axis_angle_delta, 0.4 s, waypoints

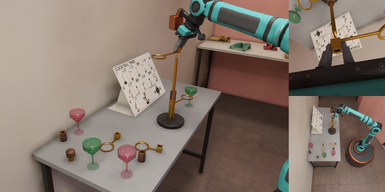R 697 1 417, 47 5 -88, -10 99 0, 24. Camera -118 902 707, 69 -59 -42, -64 -77 4

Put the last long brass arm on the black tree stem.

position: -0.1 0.0 -5.7; rotation: 0.49 0.67 0.55 0.9; gripper: 1.9
